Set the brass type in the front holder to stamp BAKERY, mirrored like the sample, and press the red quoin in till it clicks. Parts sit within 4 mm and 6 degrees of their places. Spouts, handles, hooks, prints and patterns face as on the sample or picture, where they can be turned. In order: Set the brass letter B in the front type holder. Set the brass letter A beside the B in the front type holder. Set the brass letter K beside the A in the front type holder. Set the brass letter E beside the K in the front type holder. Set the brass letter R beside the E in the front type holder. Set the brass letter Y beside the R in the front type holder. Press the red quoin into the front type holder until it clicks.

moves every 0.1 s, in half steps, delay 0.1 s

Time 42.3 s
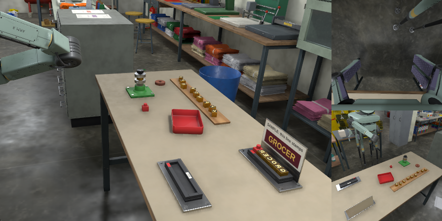C525 R369595475500600500466500594120e414576541

hold
B503499500
B511497500
B522494500
B533491500
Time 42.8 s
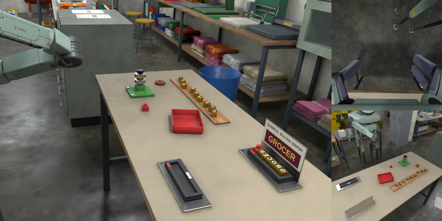C525 R372595475500600500466500594120e416576541

B542488500
B550486500
B557484500
B559484500
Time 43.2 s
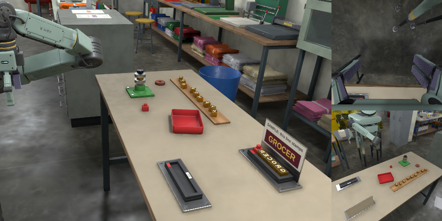C525 R393595477500600500466500594120e434576542

B563483500
B562483500
B562483500
B560483500
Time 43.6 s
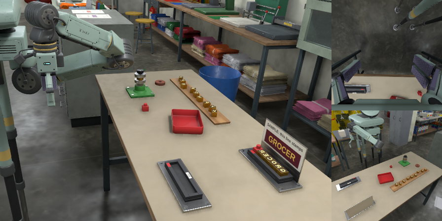C525 R421595479500600500466500594120e462576545

B553485500
B547487500
B537490500
B528492500
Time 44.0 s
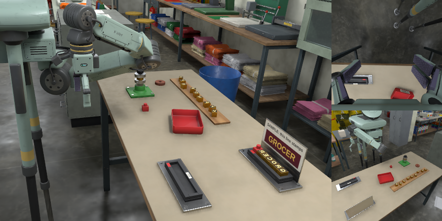C525 R446595481500600500466500594120e491577547

B519495500
hold
hold
hold
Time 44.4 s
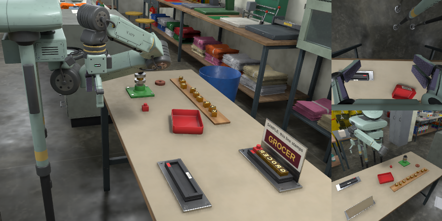C525 R451595482500600500466500594120e496577547

hold
hold
hold
hold
R509502510500500500460e496490524
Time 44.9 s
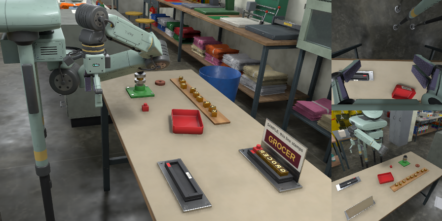C525 R451595482500600500466500594120e496576547

R519504522500498500460e492480552
R529506537500498500460e487476579
R542508550500498500460e479476602
R555512567500498500460e467478624
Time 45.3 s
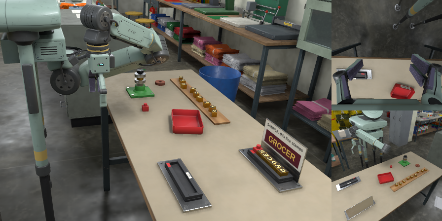C525 R454596486500600500465500594108e494573557

R564514579500496500460e452480637
R568514584500496500460e449492627
R566514583500498500460e447502611
R566516583500498500464e440502603
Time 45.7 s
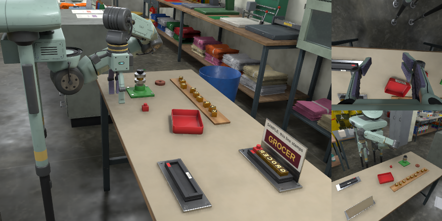C525 R468599502500600500463500593072e485570585

R564516586e437504591
R563514588502498499500e434500581
R561514589502498499500e428494575
R561514589e431500566
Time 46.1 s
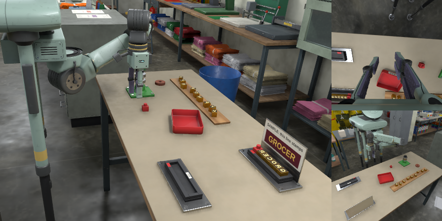C525 R483602524499600500462500592037e467571610

R559514589501496498500e436502554
R558516592e437502549
R554514593e449510540
R552514593502498499500e447502534
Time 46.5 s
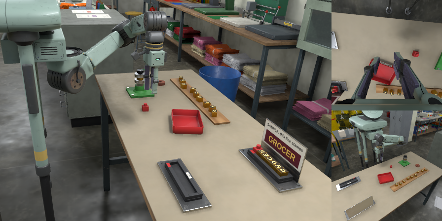C525 R496606544500600500460500592037e454572621

R552516593e452502528
R549514596502496499500e460510526
R547516597e458498520
R545516599499498498500e461496515
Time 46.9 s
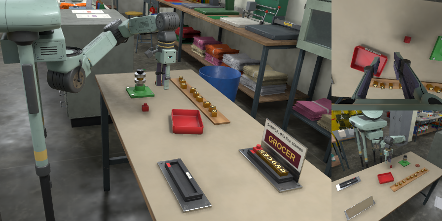C525 R506609562499600500458500591037e447573625

R543514600501498498500
R541514600
R537516600502498499500
R535516600500496500500e480490504
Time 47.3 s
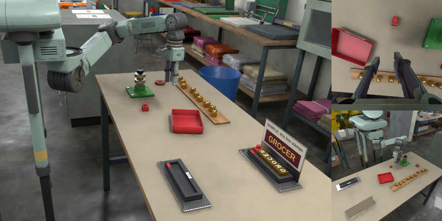C525 R515612584500600500457500590037e440575629

R535516600e484486501
R534514603e495504504
R533514601501498498500e501512504
R532516603502496499500e509514502
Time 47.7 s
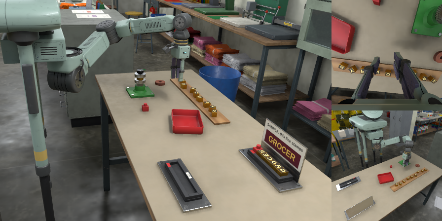C525 R522615606500600499456501590037e438576630

R530514597
R526514584502498499500
R521512573
R517508553502498499500
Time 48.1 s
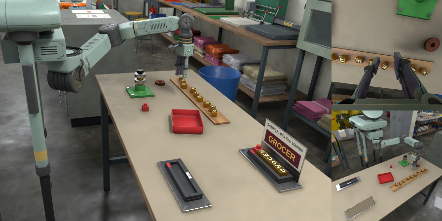C525 R528619630499600499454500589037e441579630

R514504535
R510504522502498499500
R506502513
hold
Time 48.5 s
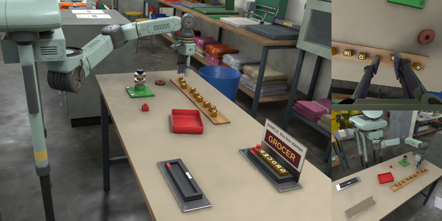C525 R531620638499600500452500588037e443580629

hold
hold
R500500500
hold
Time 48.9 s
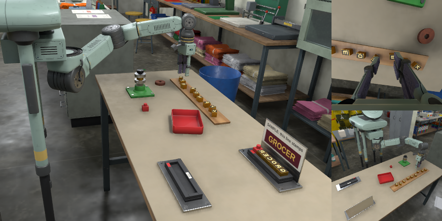C525 R531620638500600500452500588037e443580629

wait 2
R501504502500496500500
R501506504500490500500
R501508504500478500500
R501508504499462498500
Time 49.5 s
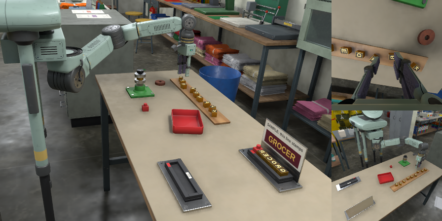C525 R531621638500600500445500584036e444580629

R499508504499444498500
R499508504500430500500
R501508504500424500500
R501506504500422500500
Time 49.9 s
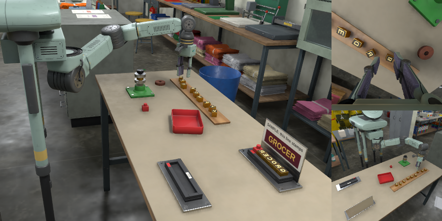C525 R531623639500600500416500554036e443580629

R500506506500420500500
R500506506500420500500
R500508506500420500500
R501508504500420500500
